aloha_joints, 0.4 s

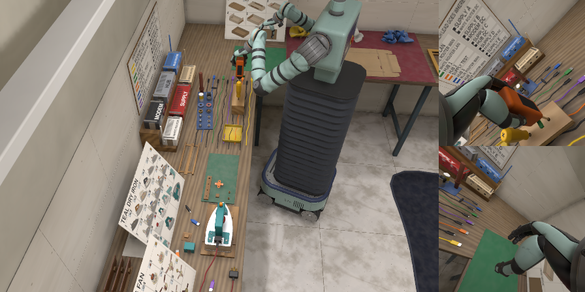R joints 12 31 -13 131 59 -120 73, 396 -229 271, 0 0 -100, 100 0 0, 52, tips 12 7 105, 20 71 106, 5 71 105. L joints 36 16 -43 109 59 -145 130, 435 73 247, -1 0 -100, -92 -40 1, 36, tips 11 -11 104, 20 -59 105, 6 -60 105. Torso joints 400. Base. Camera -260 1666 1487, 31 -60 -74, -89 -45 -1
[0.630, 0.275, -0.758, 1.900, 1.023, -2.523, 2.271, 0.45, 0.011, -0.011, 0.104, 0.020, -0.059, 0.105, 0.006, -0.060, 0.105, 0.209, 0.532, -0.226, 2.294, 1.037, -2.098, 1.272, 0.64, 0.012, 0.007, 0.105, 0.020, 0.071, 0.106, 0.005, 0.071, 0.105, 0.400, 0.000, 0.000, 0.000]

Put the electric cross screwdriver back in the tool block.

[0.626, 0.319, -0.834, 1.853, 0.927, -2.356, 2.240, 0.26, 0.013, -0.039, 0.098, 0.019, -0.046, 0.102, 0.005, -0.046, 0.100, 0.213, 0.531, -0.228, 2.288, 1.036, -2.097, 1.271, 0.64, 0.012, 0.007, 0.104, 0.020, 0.072, 0.105, 0.005, 0.072, 0.105, 0.400, 0.000, 0.000, 0.000]
